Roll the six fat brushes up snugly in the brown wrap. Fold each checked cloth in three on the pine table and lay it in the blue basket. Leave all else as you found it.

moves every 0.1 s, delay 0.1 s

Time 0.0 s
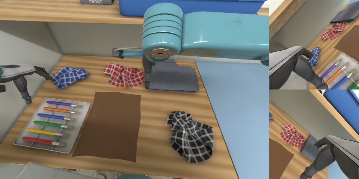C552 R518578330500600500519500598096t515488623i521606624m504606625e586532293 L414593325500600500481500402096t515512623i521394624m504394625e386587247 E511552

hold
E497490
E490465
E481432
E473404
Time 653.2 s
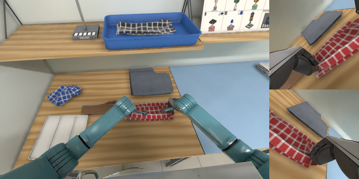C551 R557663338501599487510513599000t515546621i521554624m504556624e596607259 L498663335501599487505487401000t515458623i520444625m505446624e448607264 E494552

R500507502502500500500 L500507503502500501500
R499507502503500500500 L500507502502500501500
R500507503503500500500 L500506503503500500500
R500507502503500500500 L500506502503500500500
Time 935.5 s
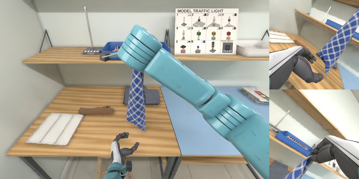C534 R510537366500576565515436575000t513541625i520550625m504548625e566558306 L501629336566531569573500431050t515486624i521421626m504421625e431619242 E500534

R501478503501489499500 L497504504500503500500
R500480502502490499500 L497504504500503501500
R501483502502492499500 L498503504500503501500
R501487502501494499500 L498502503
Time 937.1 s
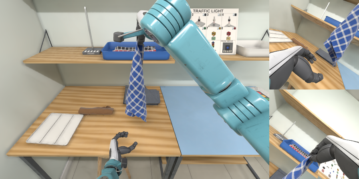C534 R510526367490575566500434575000t513541625i520549625m504548625e570554306 L500631338569532565569500428050t515486624i521421626m504421625e428618244 E500534

hold
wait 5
L501500502
L502500504501499500500
L504499507501497500500e508501506
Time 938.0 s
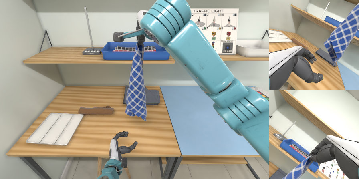C534 R510526367490575566500434575000t513541625i520549625m504548625e570554306 L500631339568531566570500428050t515486624i521421626m504421625e429619244 E500534

L507498509501496499500
L509499511501496499500
L508499513501495499500
L509498514501494500500
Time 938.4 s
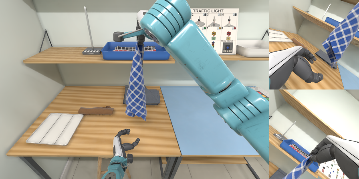C534 R510526367490575566500434575000t513541625i520549625m504548625e570554306 L503631343564530570574500432050t515486624i521421626m504421625e435619247 E500534

L509499513500495500500
L509499513500495499500
L509499513501495499500
L510498514501495499500
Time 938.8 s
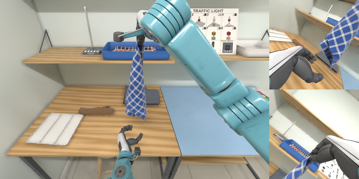C534 R510526367490575566500434575000t513541625i520549625m504548625e570554306 L507630350558528576579500439050t515486624i521421626m504421625e444619251 E500534

L509499514501495500500
L509499513501496500500
L509500513500496500500e514495514
Re503497500 L509500513500497499500e511493518
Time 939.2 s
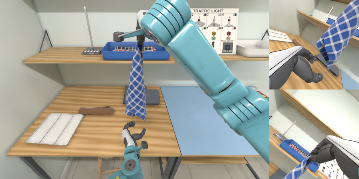C534 R510526367490575566500434575000t513541625i520549625m504548625e570554306 L511630356554527580583500444050t515486624i521421626m504421625e452617256 E500534

L509500514500498499500e508491520
L510500514500498500500e507490521
L509501513e506489522
L509501513e506488521
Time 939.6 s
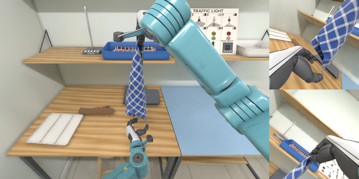C534 R510526367490575566500434575000t513541625i520549625m504548625e571553306 L515630362552527581584500446050t515486624i521421626m504421625e455613265 E500534

L509500514e507488519
L508501512e507489516
L507501511500500500500e507491513
L505500508e505492510
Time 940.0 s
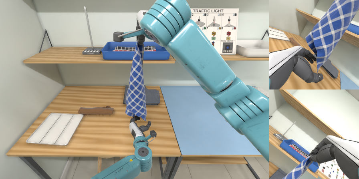C534 R510526367490575566500434575000t513541625i520549625m504548625e571553306 L518630367552527581584500446050t515486624i521421626m504421625e458608272 E500534

L504500505e503494508
hold
hold
hold
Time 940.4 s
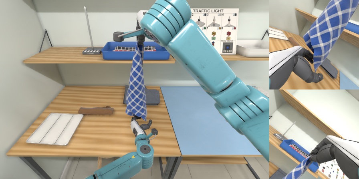C534 R510526367490575566500434575000t513541625i520549625m504548625e571553306 L519630368552527581584500446050t515486624i521421626m504421625e459607274 E500534

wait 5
L501500500t500497500i500501500m500501500
L502499500t500493500i500504500m500502500e500497504
Lt500494500i500505500m500505500
L502499500t500496500i500506500m500505500
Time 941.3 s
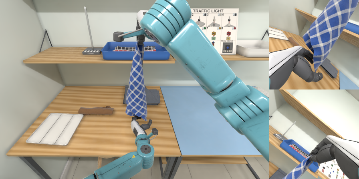C534 R510526367490575566500434575000t513541625i520549625m504548625e571553306 L519630368551527581584500446041t515480624i521425626m504424625e459606275 E500534

Lt500496500i500506500m500505500
L503499500i500506500m500505500
L502499500t500497500i500505500m500505500
L502499500t500497500i500506500m500505500
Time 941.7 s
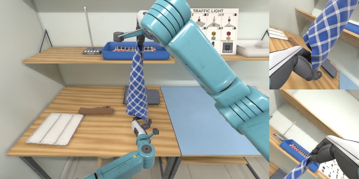C534 R510526367490575566500434575000t513541625i520549625m504548625e571553306 L520630368552527581584500446031t515477624i521432626m504430625e460606275 E500534

L502499500t500496500i500505500m500505500
L502499500t500496500m500505500
Lt500496500
Lt499500500i500502500m500501500
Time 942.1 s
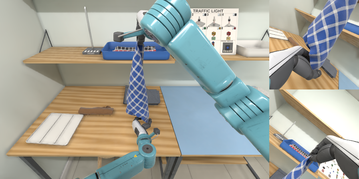C534 R510526367490575566500434575000t513541625i520549625m504548625e571553306 L521630368552527581584500446022t515473624i521436626m504435625e461606275 E500534

Lt500496499i500505499m500502499
Lt501491498i500508498m500503499
Lt501489497i500509497m500504498
Lt501491498
Lm500503500
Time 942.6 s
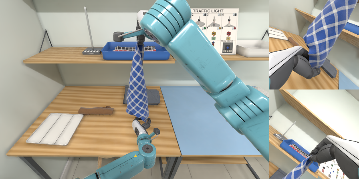C534 R510526367490575566500434575000t513541625i520549625m504548625e571553306 L521629368552527581584500446005t516463622i521446623m504439624e461606275 E500534

Lm500502500
Lt500498499i500502500m500502500
Lt500497500m500502500
Li500503500
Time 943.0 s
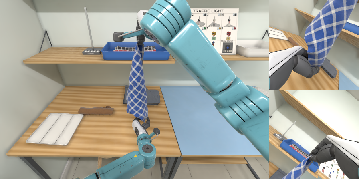C534 R510526367490575566500434575000t513541625i520549625m504548625e571553306 L521630368552527581584500446003t516461622i521446623m504442624e461606275 E500534

Lt500496499m500502500
Lt500495499i499505499m500502500
Lm500503500
hold
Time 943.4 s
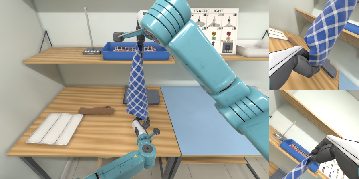C534 R510526367490575566500434575000t513541625i520549625m504548625e571553306 L521630368552527581584500446002t516462623i521447624m504444624e461606275 E500534

Lt500494498i500506498
Lt500493498m500502499
hold
hold
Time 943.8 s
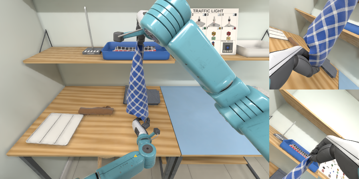C534 R510526367490575566500434575000t513541625i520549625m504548625e571553306 L521630368552527581584500446001t516462623i521447624m504445624e461606275 E500534

Li499507498
hold
Lm500502500
Lt500492498
hold
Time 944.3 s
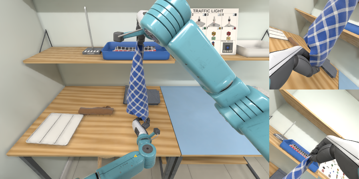C534 R510526367490575566500434575000t513541625i520549625m504548625e571553306 L521630368552527581584500446001t516462623i520447625m504446624e461606275 E500534

Lt501491497i500507497m500502499
Li500508497m500503499
hold
Lt500491497
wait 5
R502502499 L497500500500501500500
R505504499 L493500499500503500500e485501504
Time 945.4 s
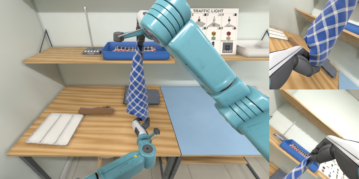C534 R510527367490575566500434575000t513541625i520549625m504548625e571553306 L520630368553527581584500445000t516462624i521447625m504447624e460606275 E500534

R508507498499501499500 L486502499500505500500e475503504
R510510497 L481502499499506500500e469504501
R512514496499500499500 L477503498499508500500
R514515495498500499500 L475502498500509501500
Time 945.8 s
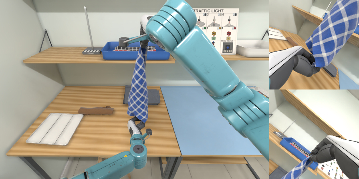C534 R515531366491576565499435576000t513541625i520550625m504548625e575557306 L512630367560528575578500437000t516462624i521447625m504447624e447607275 E500534

R515515494498501499500 L474502499499508501500
R515515495 L474501500499508501500
R515515495499501499500 L474500500499508502500e468500492
R515515494498501499500 L474499500499508503500e471501489
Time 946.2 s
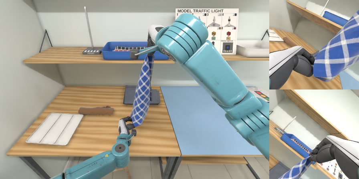C534 R521537364493577564499436577000t513541625i520550625m504548625e581562304 L502631366567530568571500430000t516462624i521447625m504447624e432607273 E500534

R515515494 L474497501499508504500e473500490
R514515495498501499500 L473497502499508504500e474498492
R514515495 L473497503499507504500e475496493
R513516495498501499500 L474497502499507504500e475493495
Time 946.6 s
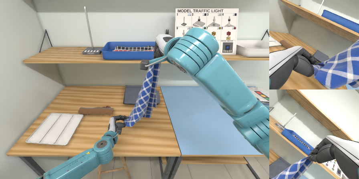C534 R527543361494578562500438578000t513541625i520550625m504548625e587566301 L491630367572535559562503422000t516462624i521447625m504447624e421606269 E500534

R512517495 L475496502499507504500
R511517495498501499500 L475495502499507504500
R511518495498501499500 L475494503499507505500
R510519495498500499500 L476492503500507506500
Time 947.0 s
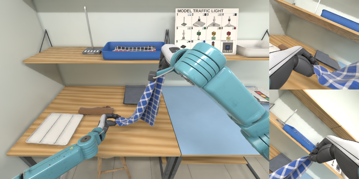C534 R533552359496580560500440580000t513541625i520550625m504548625e592571298 L479627367576542550552506415000t516462624i521447625m504447624e409600269 E500534

R510519496498501499500 L477490503500506507500
R509519496498501499500 L478489502500506507500
R508519496498501499500 L479487503501506507500
R508520495e512507490 L479487503501506508500
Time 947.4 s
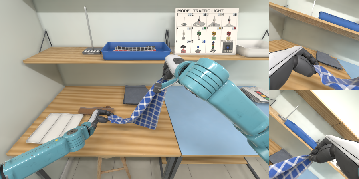C534 R536559357498581558500442582000t513541625i520550625m504548625e596576294 L471623368576548544545511411000t516462624i521447625m504447624e400591271 E500534

R508520496499500499500 L479486503500506508500
R508520496498500498500 L480486503500506508500
R507520496 L481486503501506508500
R505520496 L481485503501506508500
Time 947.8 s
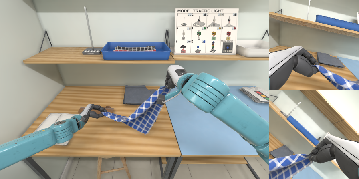C534 R540568355499583556499444583000t513541625i520550625m504548625e601579289 L462618369573557538535517408000t516462624i521447625m504447624e392579273 E500534

R504521496499501500500 L483483503501505508500
R504521496498501500500 L486482503502505508500
R504521496498500500500 L488482502502504509500
R503521496 L489481502502504509500e493471505
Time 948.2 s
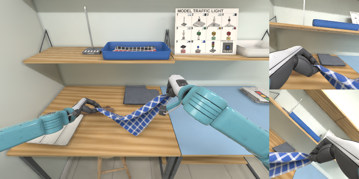C534 R542578353500584555500445584000t513541625i520550625m504548625e604584285 L455610370567565535525524406000t516462624i521447625m504447624e387568274 E500534

R503522496499500500500 L491480502502504509500e494471504
R503521496499500500500 L492480503502503509500e495472503
R503521496499500500500 L492480503502503509500
R503521496499500500500 L492480502502503509500
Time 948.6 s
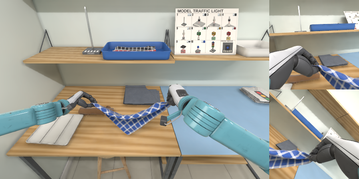C534 R543587351499584554500446584000t513541625i520550625m504548625e606587280 L451601371560573534517530406000t516462624i521447625m504447624e385556276 E500534

R503520497498500500500 L493481502502503508500
R503517497 L494484502502503507500
R502512498e504501495 L496488502502502505500
R501508499 L497492501501501504500
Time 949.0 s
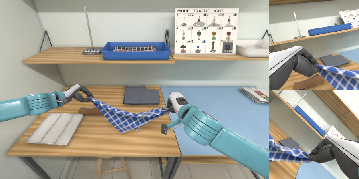C534 R544594350499585552500448585000t513541625i520550625m504548625e608590276 L449595372554577534511534407000t516462624i521447625m504447624e385548276 E500534

R500504499
hold
R500500500 L500500500
hold
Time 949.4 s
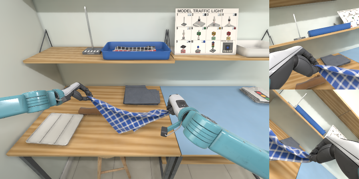C534 R544595350499585552500448585000t513541625i520550625m504548625e608590276 L448595372553578534510534406000t516462624i521447625m504447624e385547276 E500534

hold
hold
hold
hold
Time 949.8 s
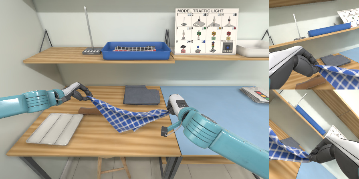C534 R544595350499585552500448585000t513541625i520550625m504548625e608590276 L448595372553578534510534406000t516462624i521447625m504447624e385547276 E500534

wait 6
R500500499 L500500499
R500501498 L500500497501500501500
R500501496 L499501495502500502500
R499501495 L498502492502499503500
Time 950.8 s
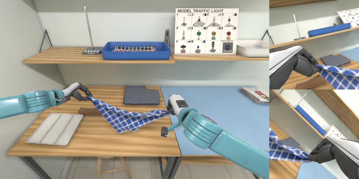C534 R544595350499585552500448585000t513541625i520550625m504548625e608590275 L448595371552578535510535407000t516462624i521447625m504447624e384548275 E500534

R499502494501500499500 L497502491501499504500
R499503493 L498502490502499505500
R500502493501500500500 L498502490502499505500
R500502493 L497502490502499505500
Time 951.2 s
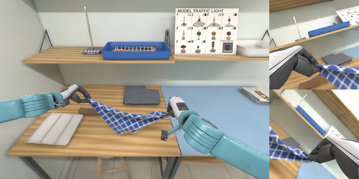C534 R543596347500585553499447585000t513541625i520550625m504548625e609591274 L447596367546580538509538408000t516462624i521447625m504447624e382549272 E500534

R499502493 L497501490502499505500
R499503492501500500500 L498502490502499504500
R499503492 L498502490502499504500
R500502493 L497502490502499505500
